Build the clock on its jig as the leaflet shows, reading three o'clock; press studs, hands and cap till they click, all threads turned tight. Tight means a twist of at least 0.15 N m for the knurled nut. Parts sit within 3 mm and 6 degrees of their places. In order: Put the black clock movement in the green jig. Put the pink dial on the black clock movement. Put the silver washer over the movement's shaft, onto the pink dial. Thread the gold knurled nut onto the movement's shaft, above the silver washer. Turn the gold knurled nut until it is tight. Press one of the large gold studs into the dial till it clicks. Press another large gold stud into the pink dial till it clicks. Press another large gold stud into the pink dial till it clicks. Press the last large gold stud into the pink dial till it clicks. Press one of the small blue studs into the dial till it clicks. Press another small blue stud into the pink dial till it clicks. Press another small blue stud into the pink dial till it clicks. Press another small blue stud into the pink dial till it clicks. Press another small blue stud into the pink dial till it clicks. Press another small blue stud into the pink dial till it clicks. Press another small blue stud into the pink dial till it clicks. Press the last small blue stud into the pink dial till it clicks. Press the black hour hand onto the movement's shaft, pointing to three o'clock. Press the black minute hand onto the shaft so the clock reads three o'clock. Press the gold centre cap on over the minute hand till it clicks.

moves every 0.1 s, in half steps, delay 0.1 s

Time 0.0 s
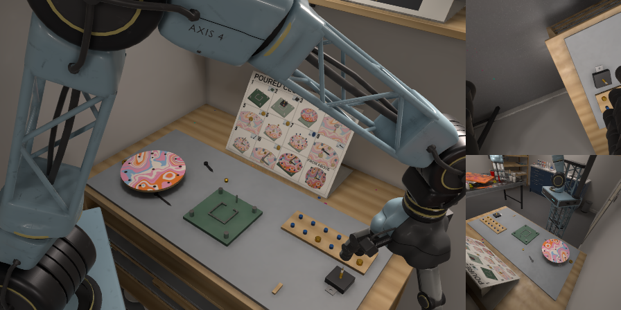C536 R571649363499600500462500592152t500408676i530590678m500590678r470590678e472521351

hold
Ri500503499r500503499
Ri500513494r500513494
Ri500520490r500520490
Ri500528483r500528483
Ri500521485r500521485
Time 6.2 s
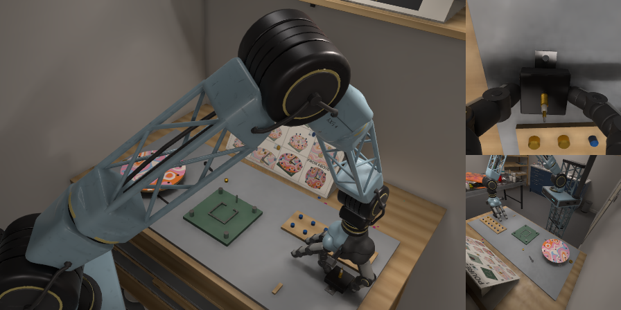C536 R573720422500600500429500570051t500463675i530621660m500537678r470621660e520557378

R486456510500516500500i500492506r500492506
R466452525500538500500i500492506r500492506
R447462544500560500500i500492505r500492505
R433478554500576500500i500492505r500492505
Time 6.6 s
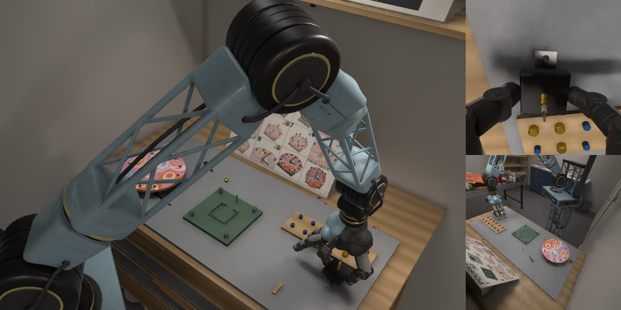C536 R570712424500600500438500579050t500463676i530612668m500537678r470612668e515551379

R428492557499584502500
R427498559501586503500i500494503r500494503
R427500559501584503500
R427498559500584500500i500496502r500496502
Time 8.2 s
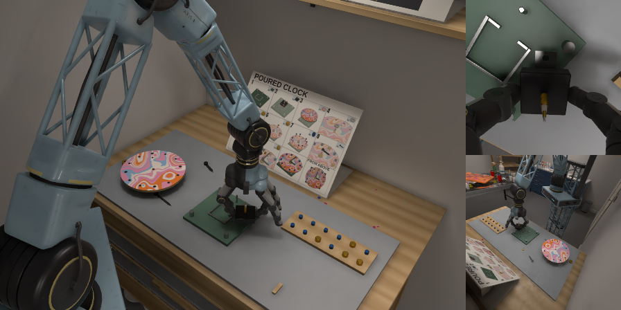C536 R512710470500600500599500487050t500463676i530595676m500537678r470595676e462542434

R439504548502572501500e429514541
R455514535502552501500e453518534
R475522519500528500500
R491518506500512500500
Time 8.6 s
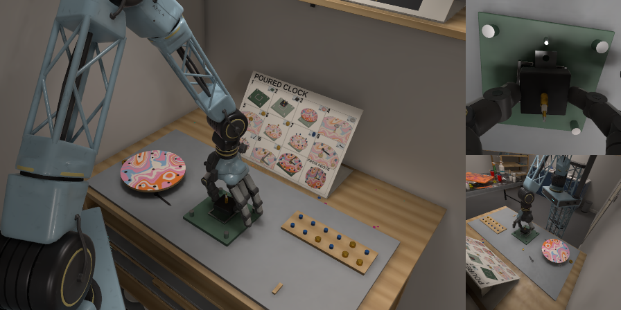C536 R499711480500600500580500441050t500463676i530595676m500537678r470595676e447545443

R497506501
hold
hold
hold
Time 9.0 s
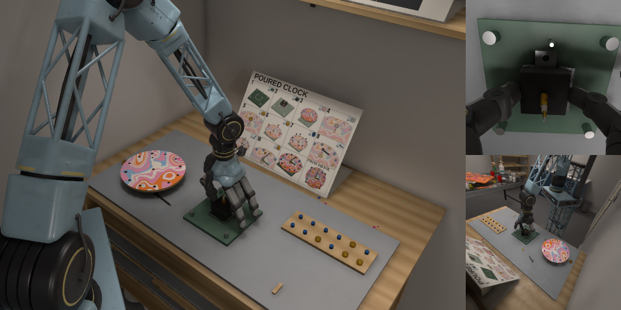C536 R498713481500600500577500436050t500463676i530595676m500537678r470595676e447547444

R499504494
R499506490
R499508487
R501508488499502502500
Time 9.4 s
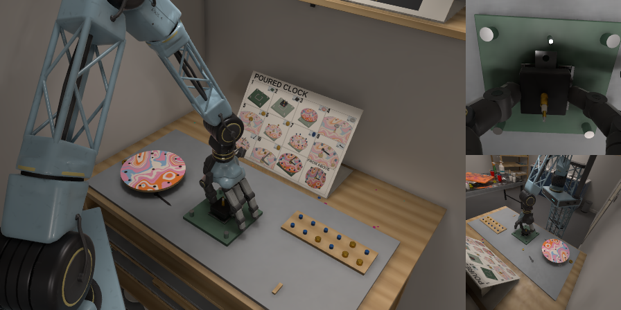C536 R498714480500600500577500437050t500463676i530595676m500537678r470595676e447547444

R502508494
R501508498
R501506503
hold
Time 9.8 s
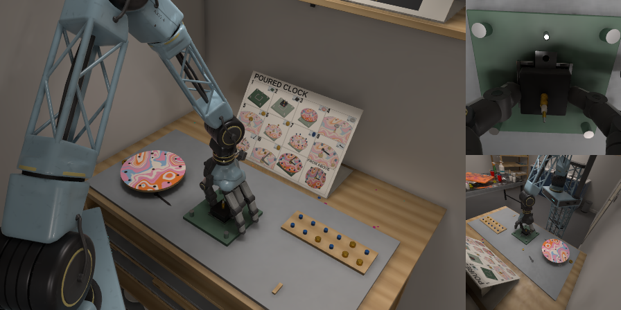C536 R498715478499600499577500436050t500463676i530595676m500537677r470595676e448547445

R502506504
hold
hold
hold
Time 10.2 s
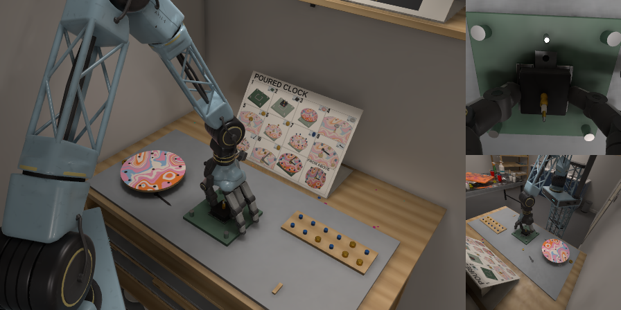C536 R498716479499600499577500436050t500463676i530595676m500537677r470595676e449548445

Rt500509498m500487498
Rt500503499m500495499
Rt500499500m500501500
hold
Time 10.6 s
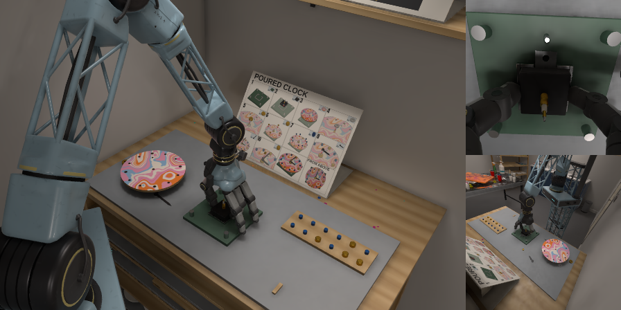C536 R498716479499600499577500436052t500462676i530595676m500537678r470595676e448548445

Rt500499500
Rt500499500m500501500
Rt500497500m500502500
Rt500491500i500510495m500507500r500510495
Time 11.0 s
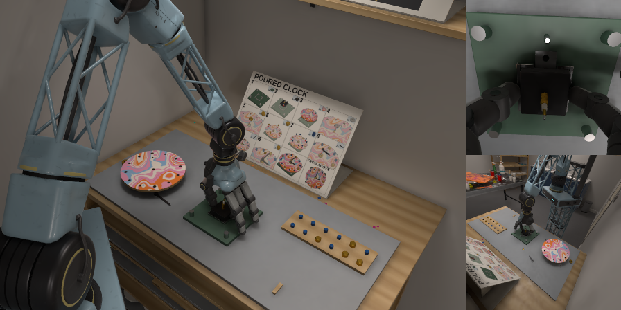C536 R498716479499600499577500436055t500461676i530595676m500539678r470595676e449548445

Rt500488500i500519490m500512500r500519490
Rt500488500i500522486r500519489
Rt500493500m500506500r500514490
Ri500510492r500511491
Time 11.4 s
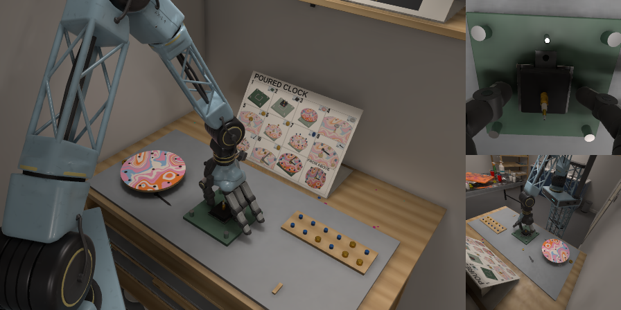C536 R498716479499600499577500436077t500450676i530615665m500550678r470614666e449548445

R500496500i500511491
R498478499r500510492
R499454497i500505496
R499432497
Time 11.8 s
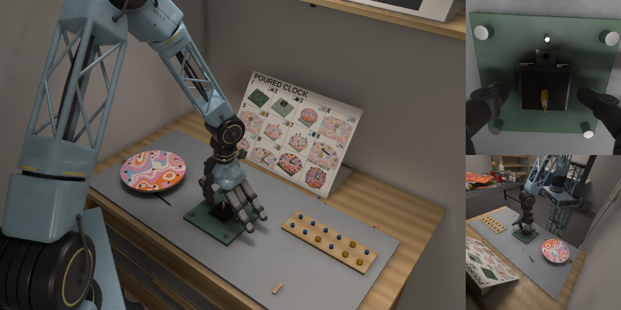C536 R498711479499600500577500436079t500448676i530625657m500551678r470624658e447545443

R500426500
R502436501i500501499
R500452500i500502498
R500474500
